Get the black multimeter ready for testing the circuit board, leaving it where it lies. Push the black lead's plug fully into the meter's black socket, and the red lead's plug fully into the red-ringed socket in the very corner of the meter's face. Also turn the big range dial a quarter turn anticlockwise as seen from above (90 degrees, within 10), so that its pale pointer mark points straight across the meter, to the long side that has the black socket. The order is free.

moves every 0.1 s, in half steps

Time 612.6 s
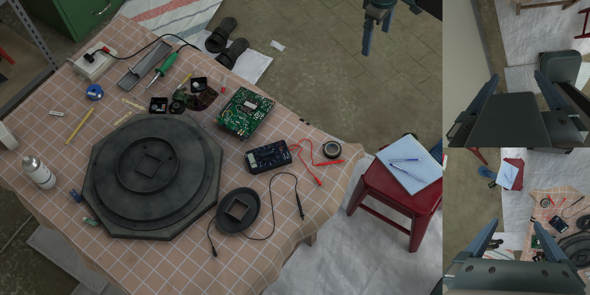C559 R567770472501600500436501423080e583708452 L496770257500600500565500576080e522708261

R503502500500500500460 L503502500
R485502492500514500460
R459502477500536500460
R429502463500558500500
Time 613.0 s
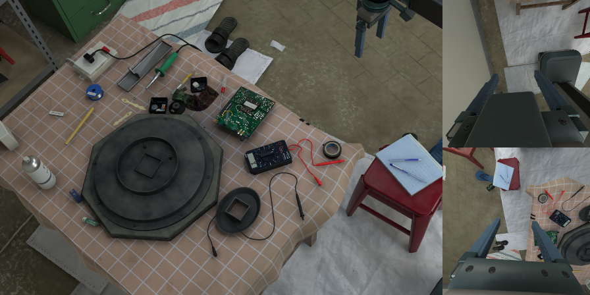C559 R563770470501600500427501432071e579708450 L496770257500600500565500576080e522708261

R410502453500576500460
R399502449500586503471
R397502446500590503500
R396502444498592501500
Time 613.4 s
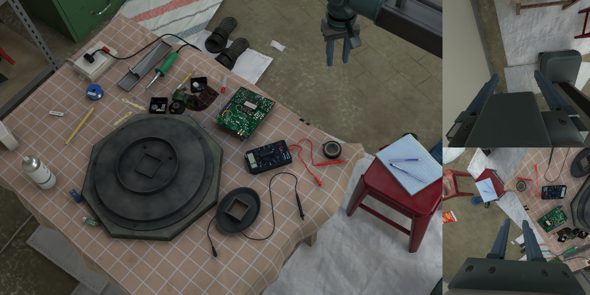C559 R539770458501600501400501493027e560708442 L496770257500600500565500576080e522708261

R396502444500592500500
R396502444500594500500
R397502446498594501500
R394502445500594503500
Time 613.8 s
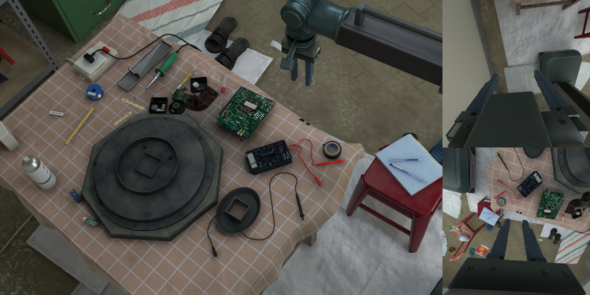C559 R519770448501600500414501551027e539708433 L496770257500600500565500576080e522708261

R397502446500592503500
R405502449498586501500
R420502458500574500500
R447502471500552500500
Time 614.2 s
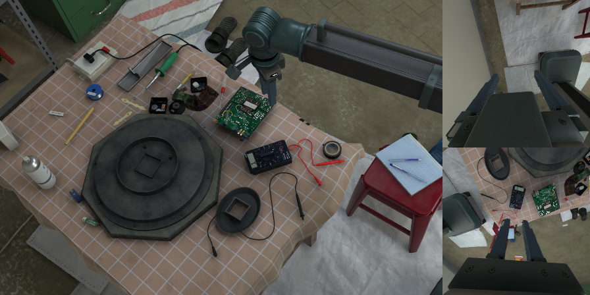C559 R498770437501600500459500591027e520708424 L496770257500600500565500576080e522708261

R473500483498528501500
R493500495498512501500
hold
hold
R501500502
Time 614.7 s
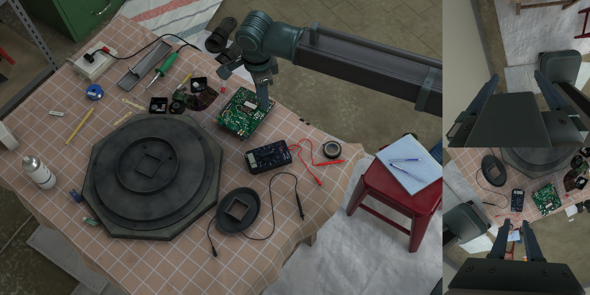C559 R494770435501600500472500596027e517708423 L496770257500600500565500576080e522708261

R495500504501502502500
R492500506
R494500505501502502500
hold
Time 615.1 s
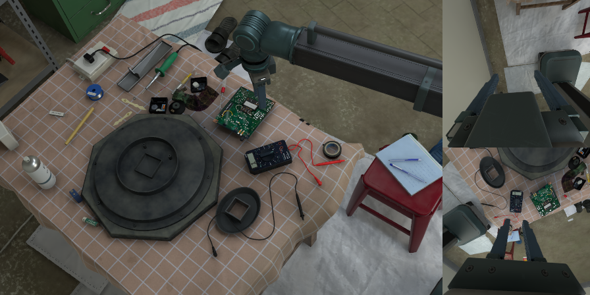C559 R493770436500600500473500596027e515708423 L496770257500600500565500576080e522708261

hold
hold
R502502499
R502508499e494508502 L503508500e494508500
R503518500e494518502 L503518500e494518500
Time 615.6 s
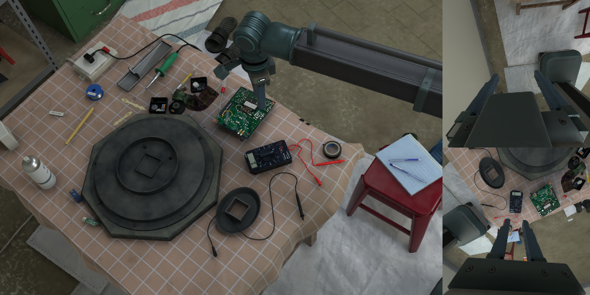C559 R492771436500600501473499596027e515708423 L496771257500600500565500576080e522708261

R503528500e494528502 L503528500e494528500
R503536500e494536502 L503536500e494536500
R503544500e494540502 L503544500e494540500
R503552500e494544502 L503552500e494544500
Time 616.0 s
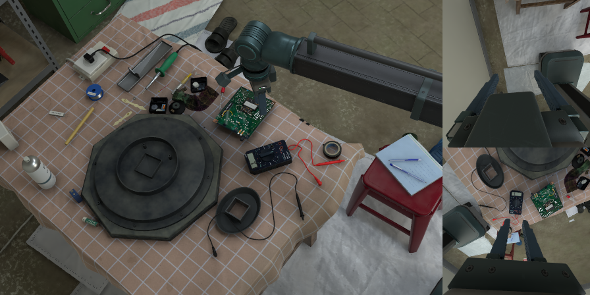C559 R493778436500600501473499596027e515715423 L496778257500600500565500576080e522715261

R503558500e494546502 L503558500e494546500
R503560500e494544502 L502560499e494544500
R503560500e494544502 L502560499e494544500
R501560502e494546502 L501560502e494546500
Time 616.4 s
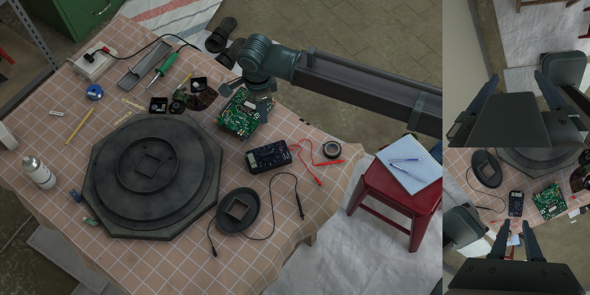C559 R493789436500600501473499596027e515725423 L496789257500600500565500576080e522725261

R501558502e494544502 L501558502e496544501
R503560500e494544502 L503560500e496544501
R502560499e496546501 L503560500e497546500
R502560499e496544501 L503560500e496544501
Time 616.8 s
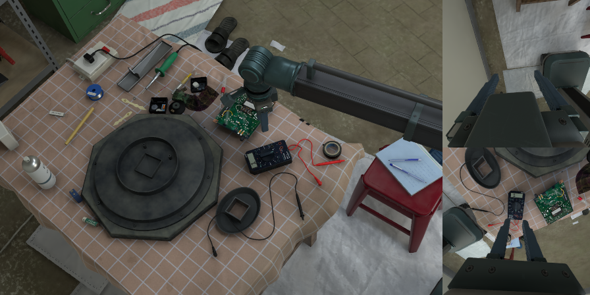C559 R493798436500600501473499596027e515735423 L496798257500600500565500576080e522735261

R503560500e496544501 L503560500e496544501
R503560500e496544501 L503560500e496544501
R503560500e494544502 L503560500e494544500
R503560500e494544502 L502560499e494544500
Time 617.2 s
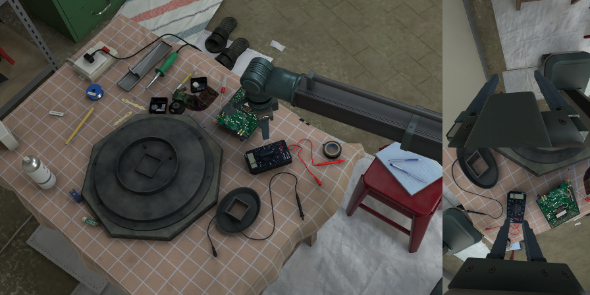C559 R493809436500600501473499596027e515745423 L497809257500600500565500576080e522745261

R503560500e494546502 L502560499e494546500
R500558500e494544502 L501558502e496544501
R500560500e494546502 L501560502e496546501
R503558500e496544501 L503558500e496544501
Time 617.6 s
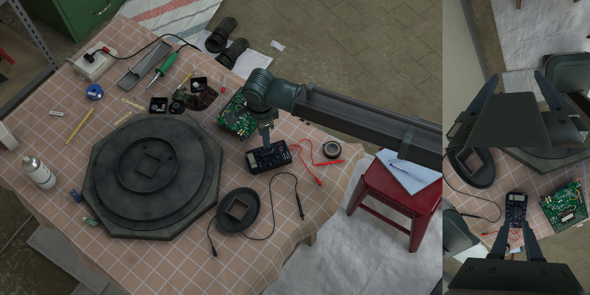C559 R492819436500600501473499596027e515755423 L496819257500600500565500576080e522755261

R503560500e496546501 L503560500e497546500
R503560500e496546501 L503560500e497546500
R502560499e496546501 L500560500e496546501
R503558500e496546501 L502560499e494546500
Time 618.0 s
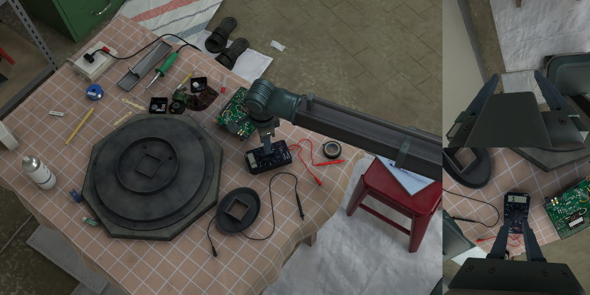C559 R493829436500600501473499596027e515765423 L496829257500600500565500576080e522765261

R501558502e494544502 L503558500e497544500
R501554502e494544502 L503554500e497544500
R502546499e496544501 L501546502e496544501
R502534499e496534501 L503534500e496534501
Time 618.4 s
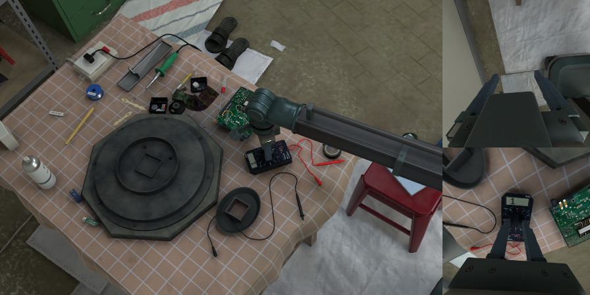C559 R493839436500600501473499596027e515775423 L496839257500600500565500576080e522775261

R502520499e496520501 L503520500e497520500
R503508500e496508501 L502508499e497508500
hold
hold
hold
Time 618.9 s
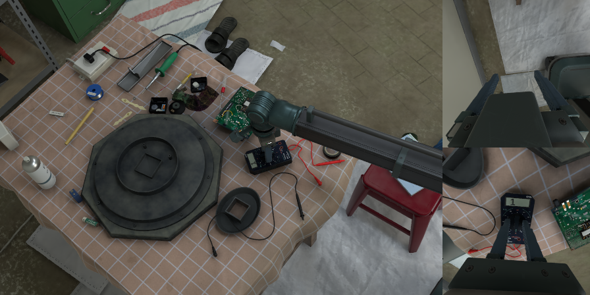C559 R493840436500600501473499596027e515778423 L496840257500600500565500576080e522778261

R501500502500500500473
hold
hold
hold
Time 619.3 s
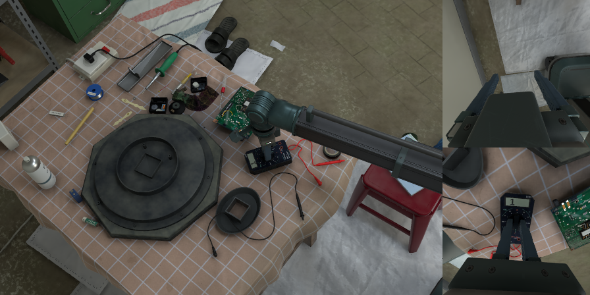C559 R493840436500600501473499596010e515778423 L496840257500600500565500576080e522778261

R502500499
hold
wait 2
R502500499500474500500
R502500499500444500500
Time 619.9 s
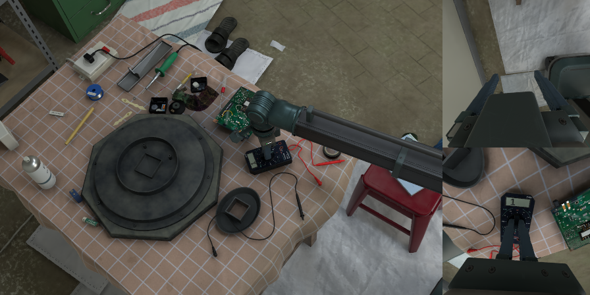C559 R493840436500600501467499594009e515778423 L496840257500600500565500576080e522778261

R503500500500416500500
R503500500500400500500
R501500502500392500500
R501500502500392500500
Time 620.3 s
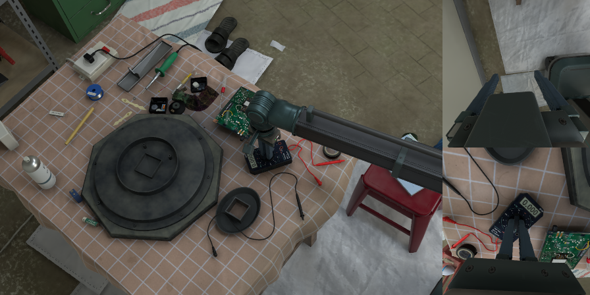C559 R493840436500600500414500551009e515778423 L496840257500600500565500576080e522778261

R501500502500396500500
R503500500500402500500
R503500500500424500500
R502500499500448500500
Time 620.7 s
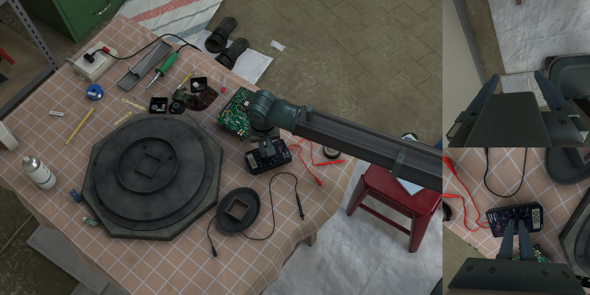C559 R493840436500600500400500491009e515778424 L496840257500600500565500576080e522778261

R500500500500472500500
R500500500500488500500
hold
hold
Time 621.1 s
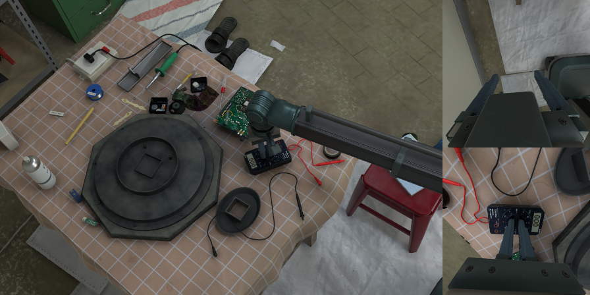C559 R493840436500600500404500473009e515778423 L496840257500600500565500576080e522778261

R503500500500500500515
hold
hold
hold
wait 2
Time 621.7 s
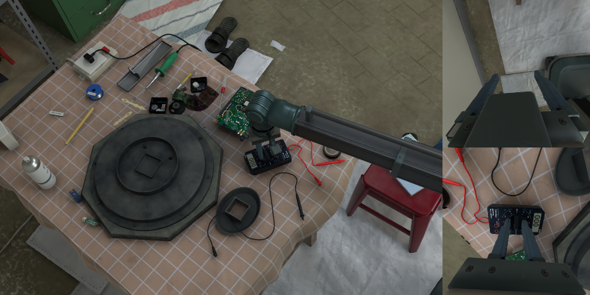C559 R493840436501600500404500473024e515778423 L496840257500600500565500576080e522778261

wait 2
R501496502 L501496502
R501484502e496484498 L501484502e496484501
R503470500e496470498 L503470500e497470500
R502466499e497466497 L503466500e497466500
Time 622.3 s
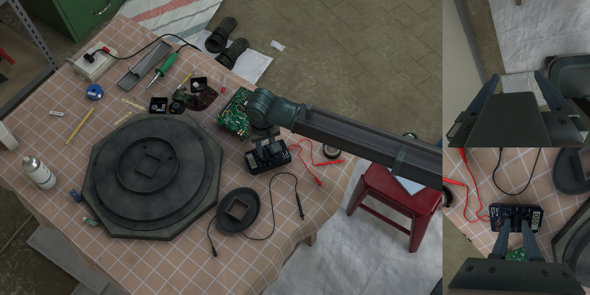C559 R493837436501600500404501473024e515775424 L496837257500600500565500576080e522775261

R502476499e496474498 L503476500e497474500
hold
hold
hold
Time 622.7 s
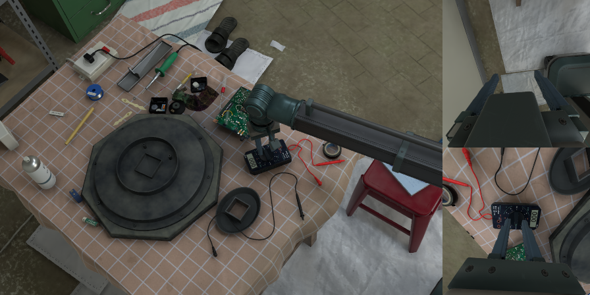C559 R493834436501600500404500473024e515771423 L497834257500600500565500576080e522771261

hold
R526500484501496502500
R554500465501490502500
R580500449501486502500 L502500499
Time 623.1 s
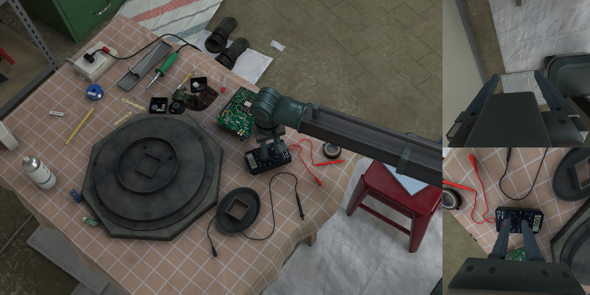C559 R498834432500600501405500470024e520771420 L497834257500600500565500576080e522771261

R592500438500484500500
R601500431500484500500
R600500432500484500500
R589500444500484500500
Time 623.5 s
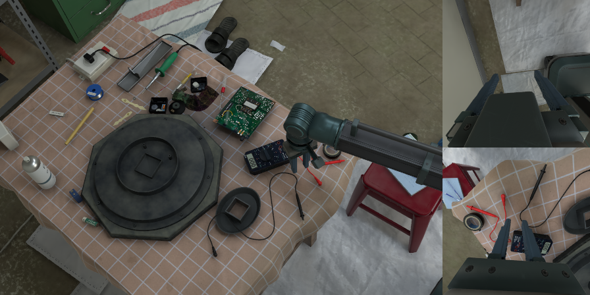C559 R518834418499600501409500459024e541771406 L497834257500600500565500576080e522771261

R569502458500488500500
R544502471500492500500
R522502486
R507502496
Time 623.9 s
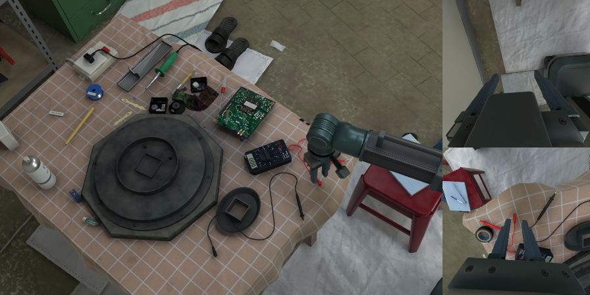C559 R528834412499600501412500453024e551771399 L496834257500600500565500576080e522771261

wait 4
R503502500
hold
hold
R507502502497492500500
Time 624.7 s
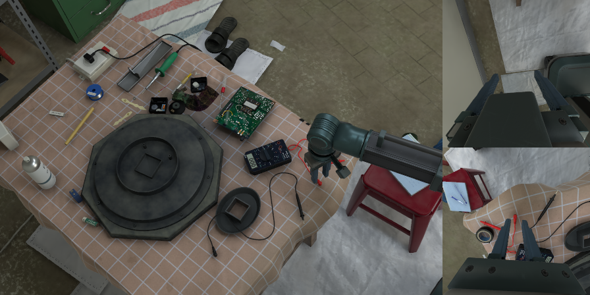C559 R528834412500600501412500452024e551771399 L496834257500600500565500576080e522771261

R508502504496486498500
hold
R503502500500496500500
R503502500500498500500
